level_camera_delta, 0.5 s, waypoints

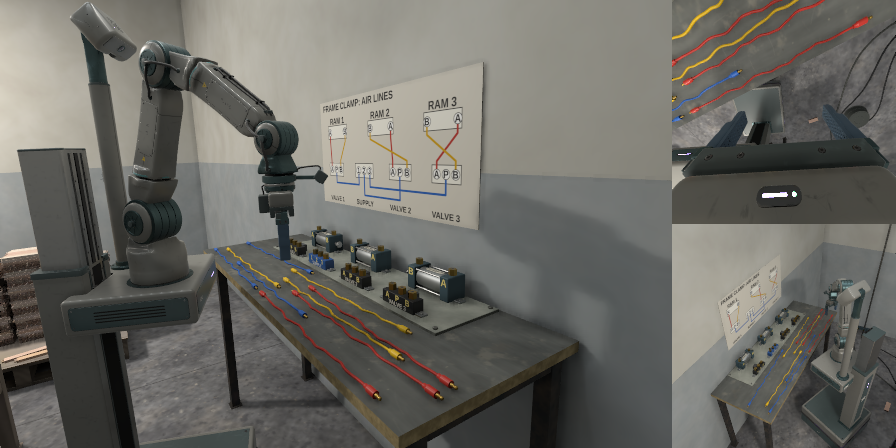R -119 200 780, 0 100 0, 17 0 -99, 110. Base. Camera 429, -1 20 98, 100 4 0

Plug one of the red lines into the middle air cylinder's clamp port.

R499500499500500500500 B506500571
